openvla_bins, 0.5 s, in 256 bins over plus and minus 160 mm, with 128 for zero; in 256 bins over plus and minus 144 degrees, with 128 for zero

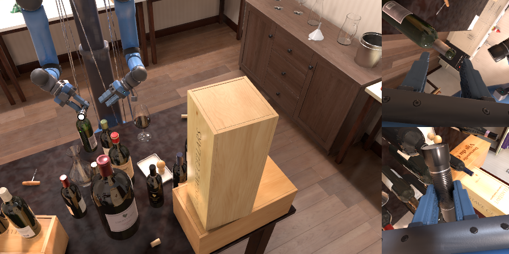R -486 -88 1486, 76 58 30, 64 -74 -19, 27. L -427 -127 1625, -79 60 13, -34 -25 -91, 50. Base. Camera 2188, 1 -69 -73

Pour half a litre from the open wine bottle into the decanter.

128 128 128 128 128 128 1 128 128 128 128 128 128 136 155 70 137
